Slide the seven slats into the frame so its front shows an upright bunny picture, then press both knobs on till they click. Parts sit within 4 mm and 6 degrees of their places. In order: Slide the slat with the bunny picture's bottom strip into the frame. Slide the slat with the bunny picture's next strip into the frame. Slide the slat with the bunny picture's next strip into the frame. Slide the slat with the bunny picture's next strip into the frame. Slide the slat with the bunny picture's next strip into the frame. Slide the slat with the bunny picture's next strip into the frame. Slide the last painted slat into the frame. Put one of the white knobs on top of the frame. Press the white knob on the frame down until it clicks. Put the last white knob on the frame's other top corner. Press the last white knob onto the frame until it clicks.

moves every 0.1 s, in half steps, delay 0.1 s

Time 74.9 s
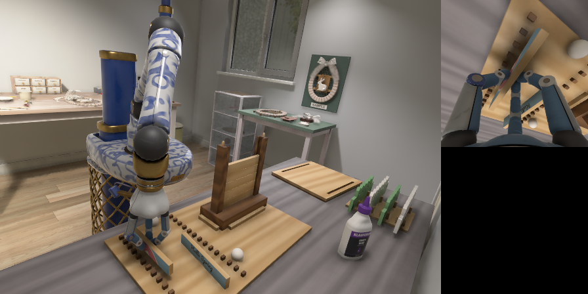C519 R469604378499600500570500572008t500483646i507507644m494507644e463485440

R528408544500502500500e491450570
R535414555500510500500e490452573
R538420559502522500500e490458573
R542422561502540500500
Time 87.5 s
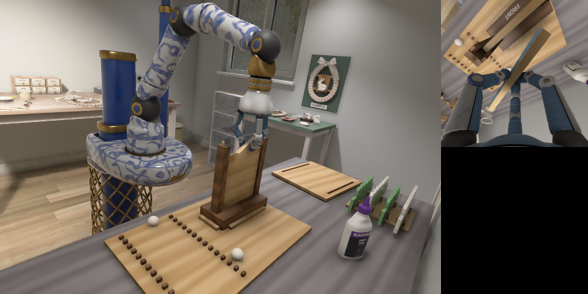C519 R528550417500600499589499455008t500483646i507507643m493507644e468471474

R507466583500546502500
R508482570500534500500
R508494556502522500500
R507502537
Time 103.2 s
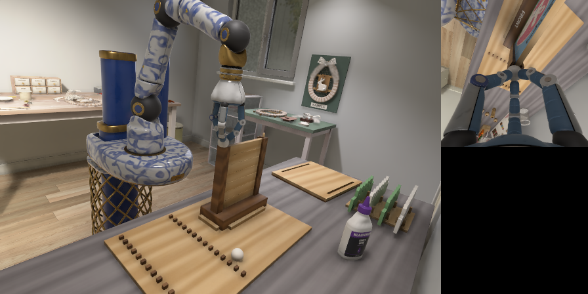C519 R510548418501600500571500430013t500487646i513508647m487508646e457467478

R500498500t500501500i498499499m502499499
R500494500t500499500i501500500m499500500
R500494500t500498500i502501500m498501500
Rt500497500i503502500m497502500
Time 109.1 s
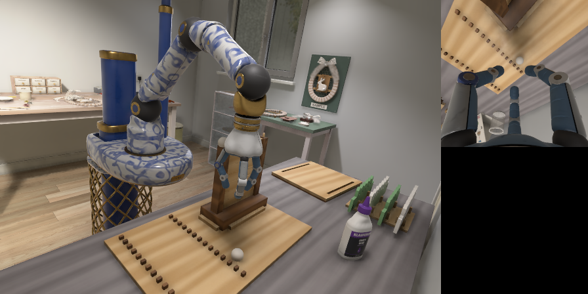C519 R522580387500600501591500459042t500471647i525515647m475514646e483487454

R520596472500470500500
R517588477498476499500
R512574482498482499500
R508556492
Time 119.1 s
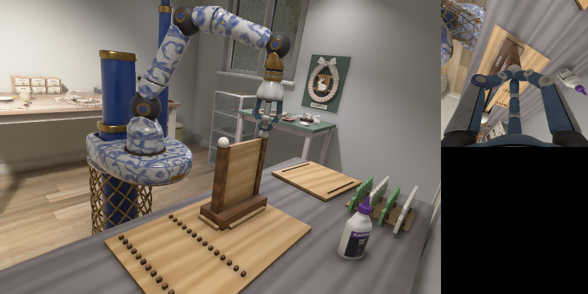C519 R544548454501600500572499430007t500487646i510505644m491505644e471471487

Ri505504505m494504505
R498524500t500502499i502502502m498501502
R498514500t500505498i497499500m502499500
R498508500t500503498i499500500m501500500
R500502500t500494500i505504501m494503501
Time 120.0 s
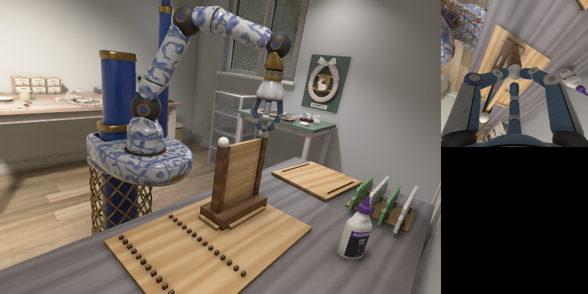C519 R544547454500600500572500430034t500474647i521512647m478512647e470471487

R502504500
R500508500
R500512500
R500516500
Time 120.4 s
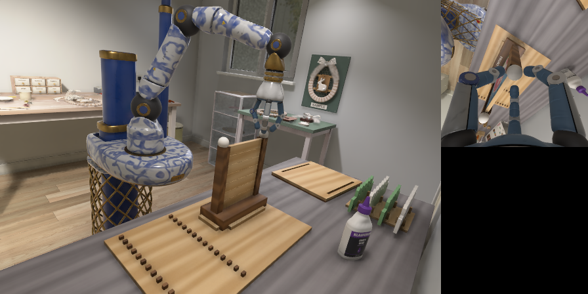C519 R544549454500600500572500430038t500472647i523513647m476514647e471471487

R500516500
R500514500
R500510500
R500506500
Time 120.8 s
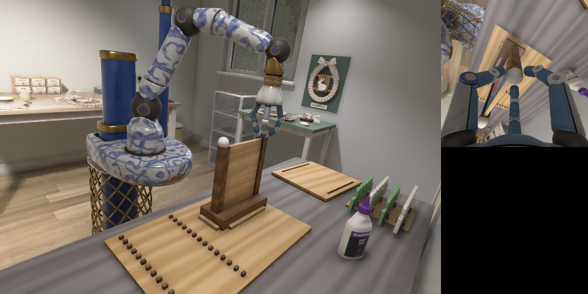C519 R544552454500600500572500430038t500472647i523513647m476514647e472471487

hold
hold
hold
Rt500506500i494497500m506497500
Rt500512500i490494500m510494500
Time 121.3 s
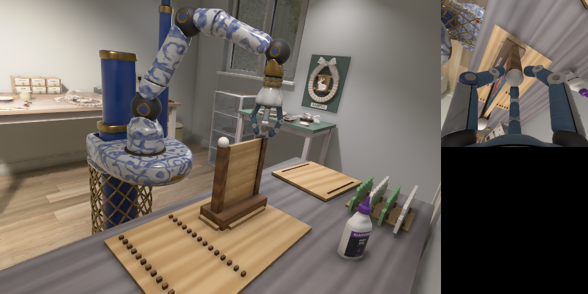C519 R544552454500600500572500430032t500476647i521512647m479512647e472471487

Rt500503499i496498498m504497498
Rt500502498i495497497m504498497
R500500500m503498497
Ri496498498m503498499
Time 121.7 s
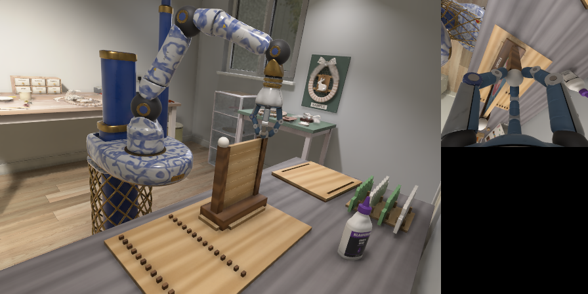C519 R544552454500600500572500430028t500478646i519511646m481511646e472471487

R498496500
R500492500
R500490500
R500490500
R498492500
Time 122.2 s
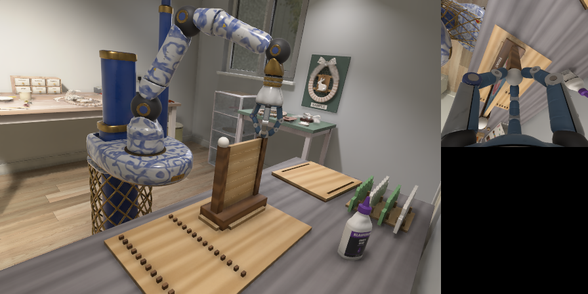C519 R544551454500600500572500430027t500478646i519511646m482511646e471471487

hold
hold
R500498500i497498499
hold
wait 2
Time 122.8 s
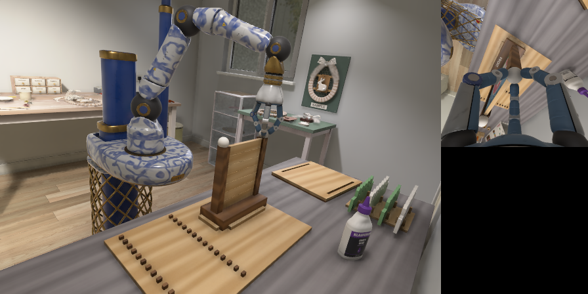C519 R544550454500600500572500430028t500478645i519511646m481511646e471471487

Ri499499500m501499500
Rt500499500i500501500m500501500
Ri501501500m499501500
Rt500498500i502501500m498501500
Rt500497500i502501500m498501500
Rt500496500i503502500m496502500
Rt500496501i505503500m495503500
Rt500496501
hold
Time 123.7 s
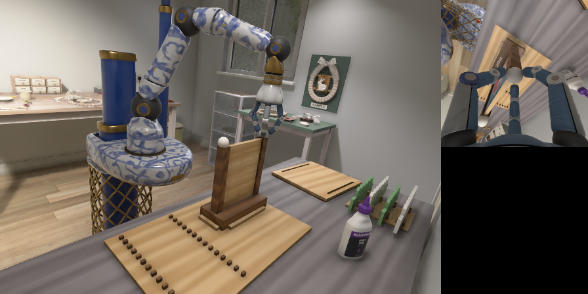C519 R544550454500600500572500430037t500473646i523513646m477513646e471471487

Rm498501500
R500496500t500494500i505503500m495503500
R500488500t500492500i507504500m493504500
R498474500
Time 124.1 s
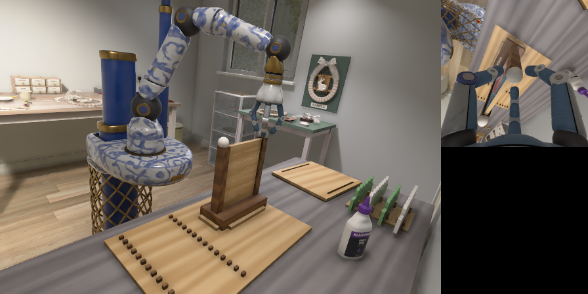C519 R544549454500600500572500430052t500465646i529517646m471517646e471471487

R497458503
R490454509498500490500t500496500i504502500m496502500
R479460516495500472500t500496500m496502500
R469470522492500461500
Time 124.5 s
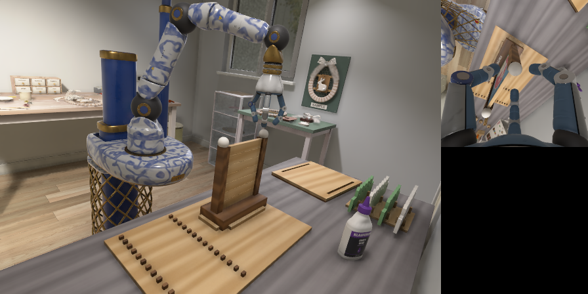C519 R543541456509600498571493430060t500461646i533519646m467519646e461467487

R466476527491500455500i502501500
R466480529490500453500
R464482530493500454500
R464482530493500454500
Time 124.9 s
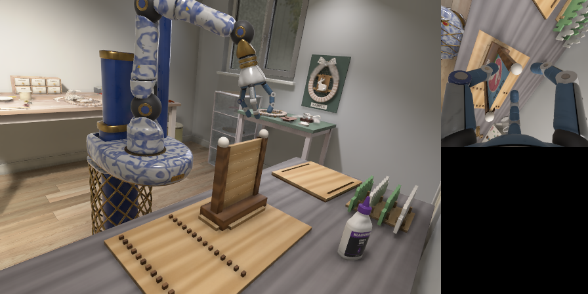C519 R536536461541591491564464432064t500460646i535520646m465520646e432464484

R465482532492500452500e374522483
R469482531491500455500e389528493
R470484526492500461500e407528509
R476488520494500468500
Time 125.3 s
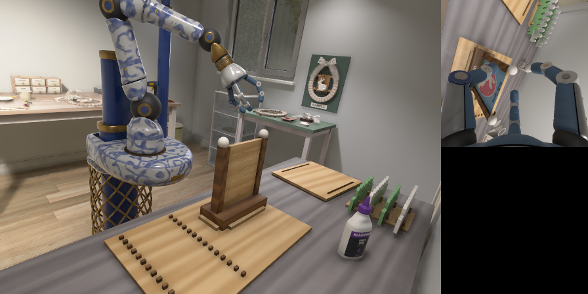C519 R530532468568572486548441435064t500460646i535520646m465520646e408469483

R485492514497500480500
R494496508499498490500
R499500502
R500500500500500500500
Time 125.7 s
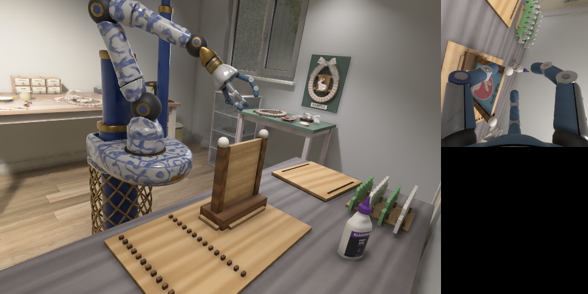C519 R528530470575564485542436436064t500460646i535520646m465520646e401472485

hold
hold
hold
hold
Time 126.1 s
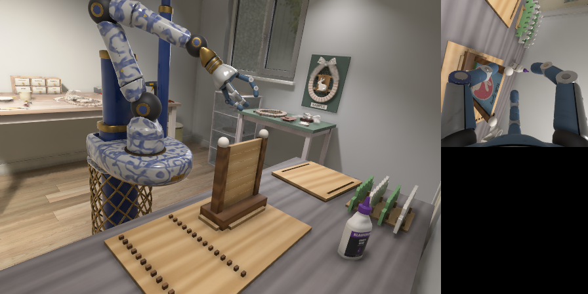C519 R528530470575564485542436436064t500460646i535520646m465520646e402472485

hold
hold
hold
hold
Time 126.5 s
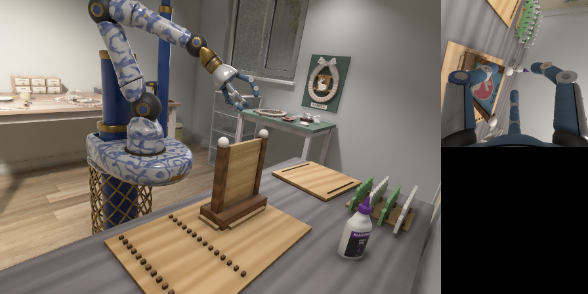C519 R528530470575564485542436436064t500460646i535520646m465520646e402472485

hold
hold
hold
hold
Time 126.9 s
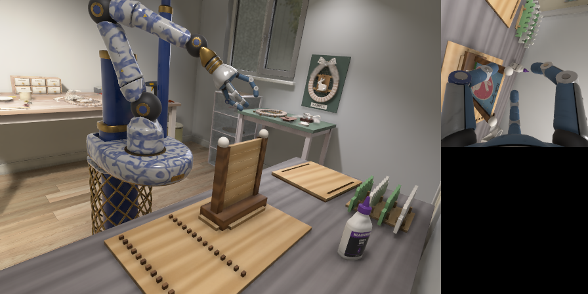C519 R528530470575564485542436436064t500460646i535520646m465520646e402472485

done
